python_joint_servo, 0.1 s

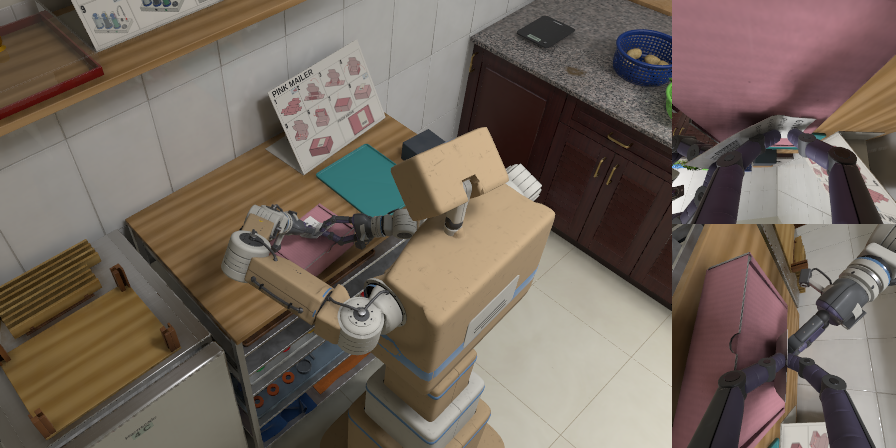R joints 23 23 -68 122 26 -49 31, 426 -10 118, 78 53 -33, 38 1 93, 0, tips 0 -5 145, 0 6 146. L joints 98 15 -123 79 -16 17 0, 496 1 94, 15 -67 -73, 98 22 0, 7, tips 0 12 146, 0 -11 147. Torso joints 520. Base. Camera -438 813 1484, 47 -47 -75, -71 -71 0
right.servo_j([0.402, 0.408, -1.183, 2.128, 0.451, -0.860, 0.540])
right.gripper.move(0.000)
right.move_thumb(0.000, -0.005, 0.145)
right.move_index(0.000, 0.006, 0.146)
left.servo_j([1.716, 0.269, -2.141, 1.387, -0.287, 0.301, -0.007])
left.gripper.move(0.007)
left.move_thumb(0.000, 0.012, 0.146)
left.move_index(0.000, -0.011, 0.147)
torso.move(0.520)
base.move(0.000, 0.000, 0.000)

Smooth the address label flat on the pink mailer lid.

right.servo_j([0.403, 0.408, -1.182, 2.126, 0.448, -0.859, 0.542])
right.move_thumb(0.000, 0.007, 0.139)
right.move_index(0.000, -0.012, 0.136)
left.servo_j([1.701, 0.266, -2.145, 1.378, -0.283, 0.297, -0.014])
left.gripper.move(0.008)
left.move_thumb(0.000, 0.012, 0.147)
left.move_index(0.000, -0.012, 0.147)
